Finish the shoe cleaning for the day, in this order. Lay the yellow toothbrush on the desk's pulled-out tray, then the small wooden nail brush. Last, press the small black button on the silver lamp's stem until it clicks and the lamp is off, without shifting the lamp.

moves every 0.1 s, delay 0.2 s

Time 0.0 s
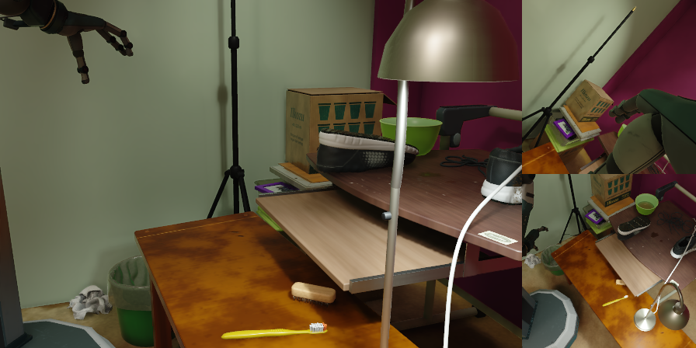C514 R416507515528588539558452566096t515488623i521606624m504606625e426410521

hold
Rm500498500
Ri498500500m500481499
Ri496500500m500456485
Ri495500500m501445462
Rm502459456
Ri498500500m502482469
Rm501496487
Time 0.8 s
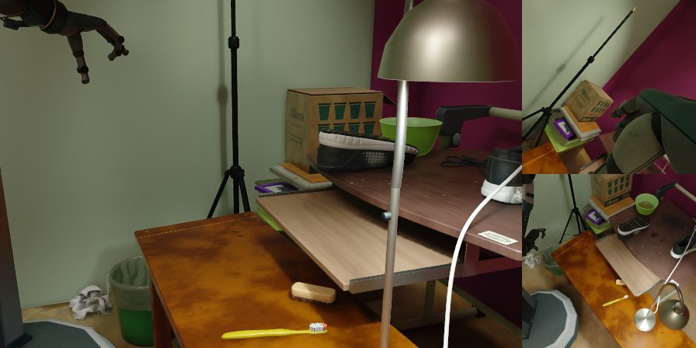C514 R416507515528588539558452566080t515488623i518606624m504561609e426410521

Rm500499494
Rt500501500i499499500m500500495
R504501500500501501500t500511501i499489501
R510502501501504501500t500514501
R518504501502507503500t500515501i500486501
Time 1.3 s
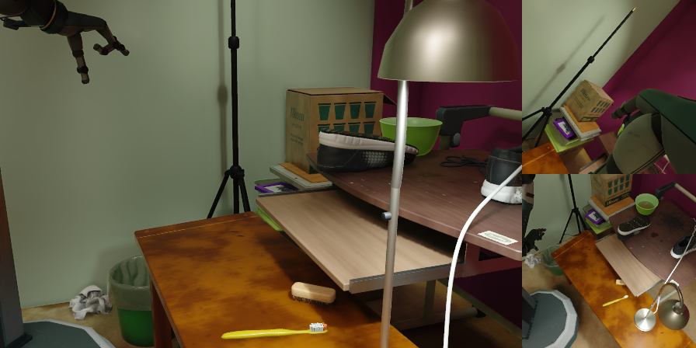C514 R416507515528588539558452566071t515488623i515605624m506543576e426410521

R525507501503510504500t500513500i501487500
R533509500503513505500t500503500i501497500
R539510497504515506500t500507500i500493500m500500499
R541510494505516507500t500502500i500498500m500500501
R540510491506516507500t500508500i500492500m500500499
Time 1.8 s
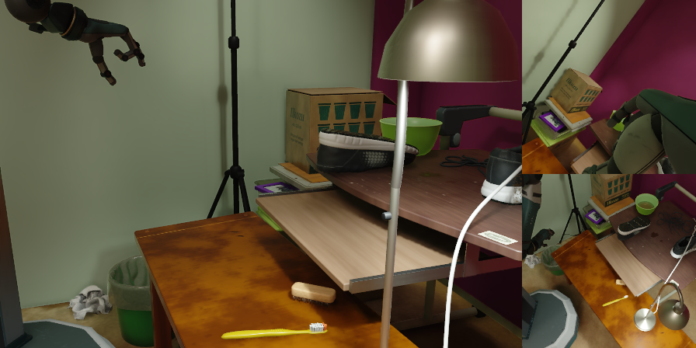C514 R427510515528588538570454554043t515507624i516586625m506544574e433408515

R538510488506516506500t500502500i500498500m500500501
R537509485506516506500t500504500i500495500m500500499
R536509482506516506500t500499500i500501500m500500501
R534509480507516506500t500499500
R532509477507516506500t500499500
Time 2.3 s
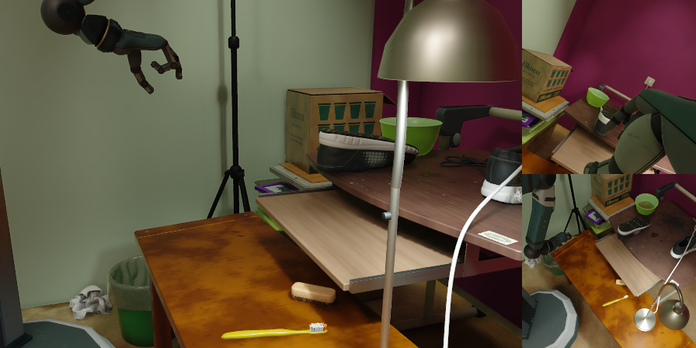C514 R450516510529587540589460523034t515513624i515579625m506544574e445405501

R531509474507516505500
R529508472507516504500
R527508471508516504500
R526508469508516504500
R524507467508516504500
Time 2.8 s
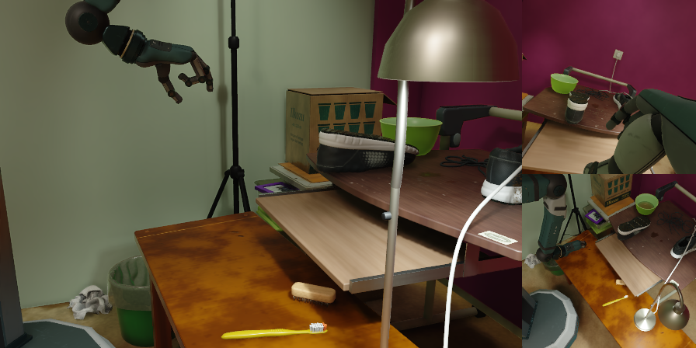C514 R466521497533584543594468490035t515512624i515581625m506544575e452405486

R523507465508516504500
R521507464508516503500
R520506463508516503500
R519506461508516503500
R518506460508516502500
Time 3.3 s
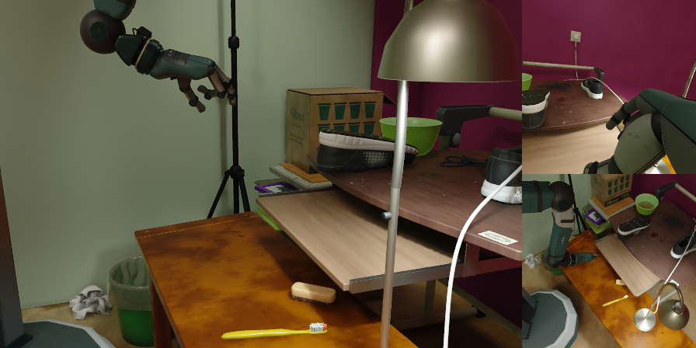C514 R479525479541579545588478458035t515512624i515581625m506544575e456407470

R517507459508516502500
R517507459508516501500
R517506458508516501500
R517506459508515501500
R516505461508514501500
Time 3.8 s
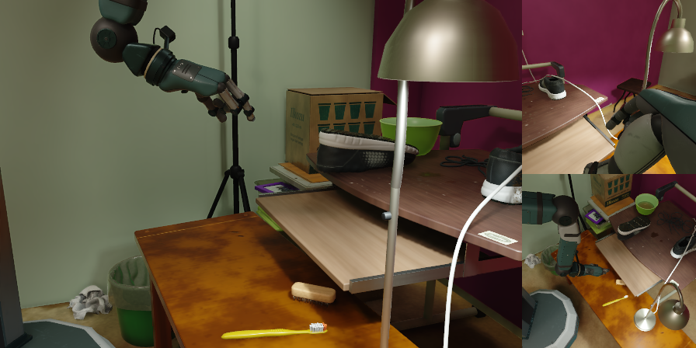C514 R488529458552573544572490431035t515512624i515581625m506544575e457408453

R512504469506511500500
R508503479504507500500
R504502488502504500500
hold
R499500498
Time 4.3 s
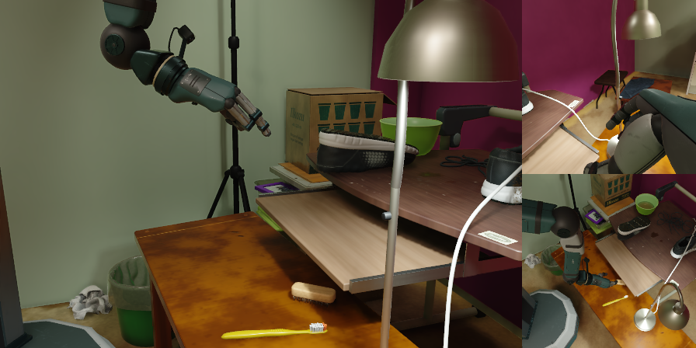C514 R496531443560568541557500418035t515512624i515581625m506544575e455409442

hold
hold
R500501500
R500503500e500503500
R500507500e500507500
R500511500e500511500
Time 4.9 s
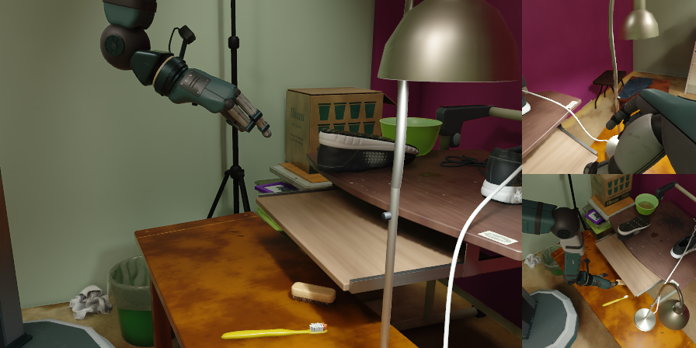C514 R495531442560568541556500417035t515512624i515581625m506544575e455410441

R500515500e500515500
R500518500e500518500
R500521500e500521500
R500524500e499524500
R500524500e499523500
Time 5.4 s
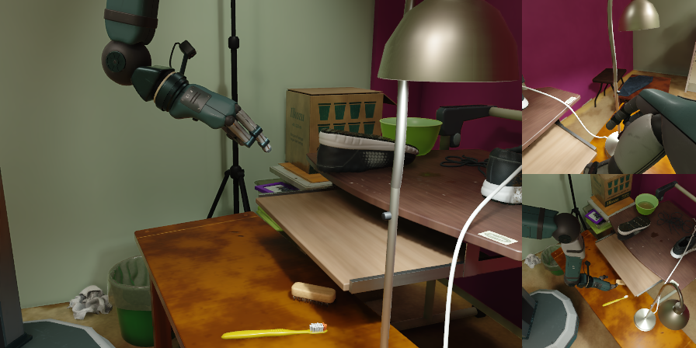C514 R495538442560568541556500417035t515512624i515581625m506544575e455417441

R500521500e500521500
R500521500e500521500
R500521499e500521500
R500521499e500520500
R500519500e501519500
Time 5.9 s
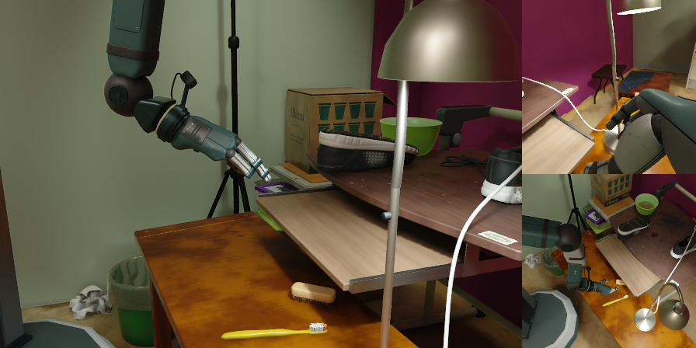C514 R495550442560568541556500417035t515512624i515581625m506544575e454429441

R500521500e500521500
R500521500e500521500
R500521500e500521500
R500520500e500520500
R500520500e500519500
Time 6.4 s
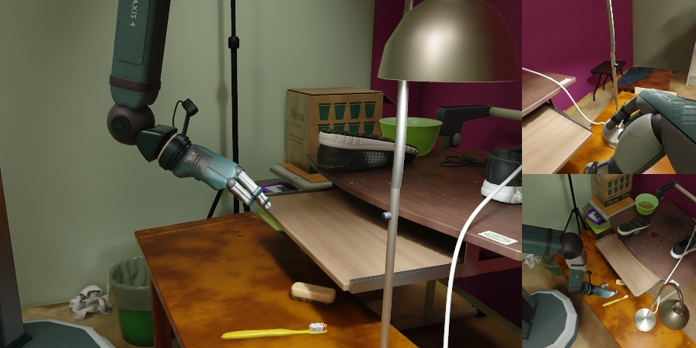C514 R495562442560568541556500417035t515512624i515581625m506544575e454441441

R500519500e500519500
R499519500e500519500
R500519500e500519500
R500520500e500519500
R500519500e500519500
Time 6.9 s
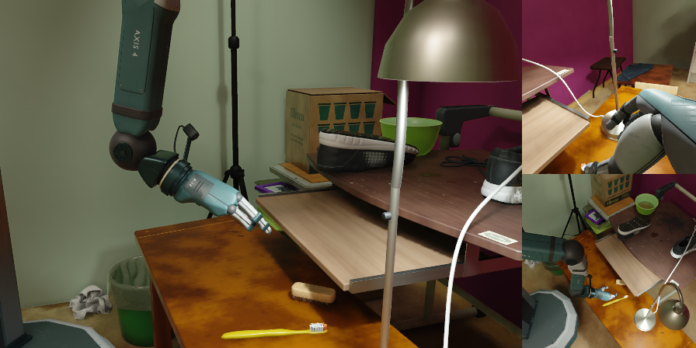C514 R495573442560568541556500417035t515512624i515581625m506544575e454451441

R500517499e501517500
R500519499e501519499
R500522500e500521500
R500522500e500522500
R500521500e500521500
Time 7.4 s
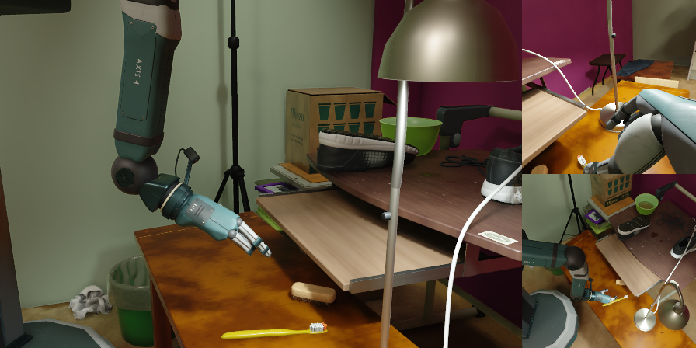C514 R495582442560568541556500417035t515512624i515581625m506544575e454462441

R500521500e500521500
R500520500e500520500
R500520500e500520500
R500521500e500520500
R500521500e500521500
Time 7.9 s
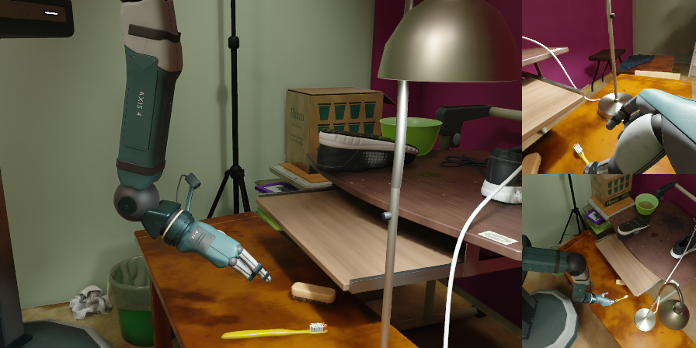C514 R495595442560568541556500417035t515512624i515581625m506544575e454474441

R500520500e500519500
R500518500e500518500
R499518500e500518500
R499518500e500518500
R500518500e500518500
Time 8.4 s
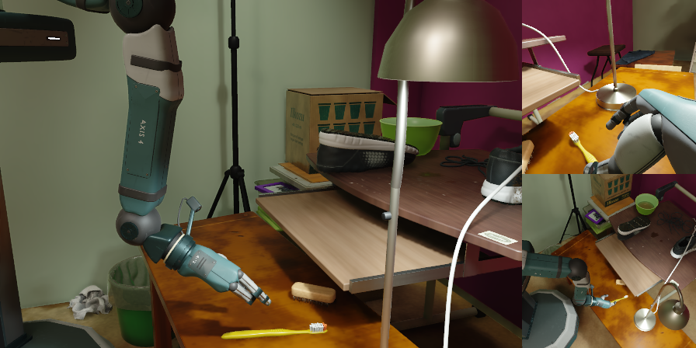C514 R496605442560568541556500417035t515512624i515581625m506544575e454484441

R500516499e501515500
R500512500e502512499
R500508500e502507501
R500505500
hold
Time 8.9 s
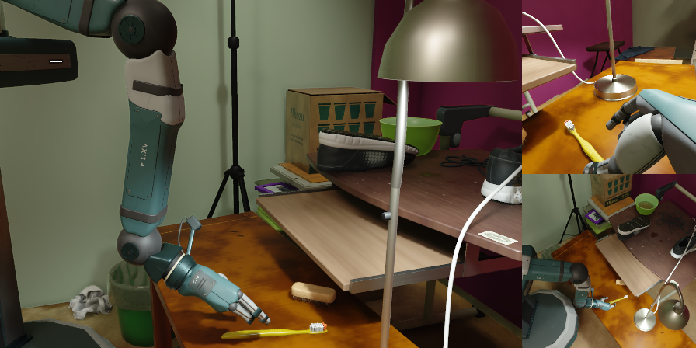C514 R495615442560568541556500417035t515512624i515581625m506544575e455493441

R500501500
hold
hold
R502504501t500505500i500495500
R506509502500499500500
R510516504t500505500i500495500
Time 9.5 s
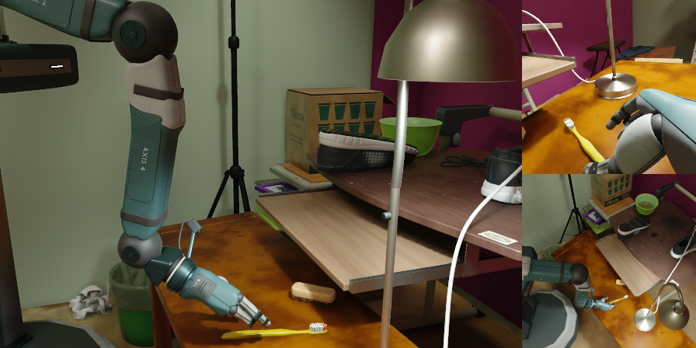C514 R495616442560568541556500417035t515512624i515581625m506544575e455494441

R511520505500498501500t500504500i500495500
R507519504t500504500i500495500
R503513502t500504500i500495500
R501507500t500504500i500495500
Rt500504500i500495500
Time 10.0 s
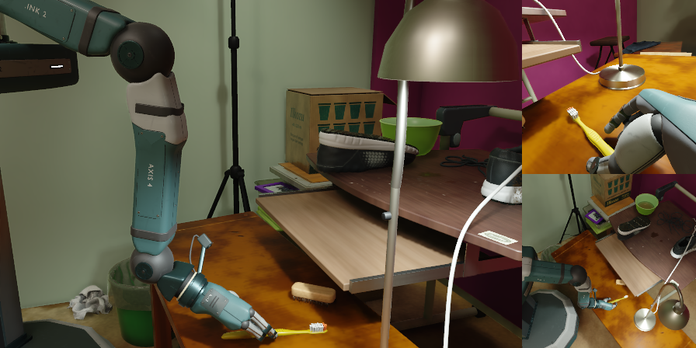C514 R500624444559569542558500419025t515519625i516574625m506544575e453502443

Rt499505500i499495500
Rt499505500i499495500
Rt499505500i500494500
Rt499505500i500494500
R500502500500500500500t499505500i500493500
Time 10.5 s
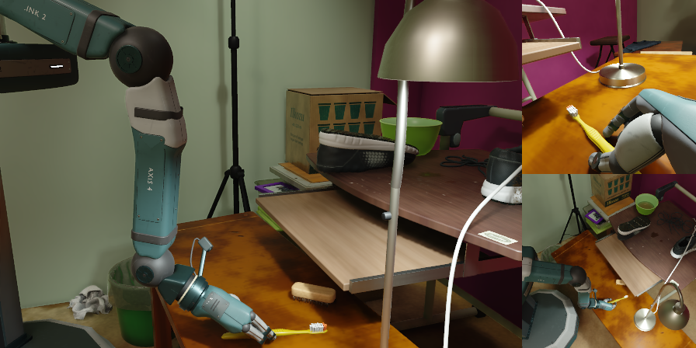C514 R500625444559569542558500419016t516524625i515568626m506544575e452503443

R500503500t499506500i500493500
Rt499506499i501493499
Rt500504499m500500499
Rt500508497i502490496m500500498
Rt500513496i502486495m500500497
